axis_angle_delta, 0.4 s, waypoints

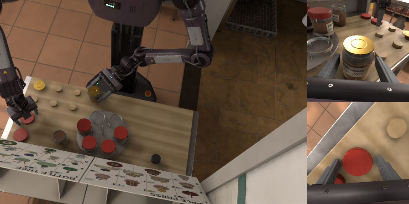R 497 -331 906, 0 0 -100, -76 65 0, 75. L 327 -71 928, 72 -61 -34, -65 -76 0, 72. Base. Camera 948 139 2227, -44 4 -90, -16 98 13

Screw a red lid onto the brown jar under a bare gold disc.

right position: 0.0 -0.1 -0.1; rotation: -0.16 0.41 -0.90 0.7; gripper: 4.6
left rotation: -0.78 0.33 -0.53 0.4; gripper: 4.4
base: 0.0 0.0 0.0
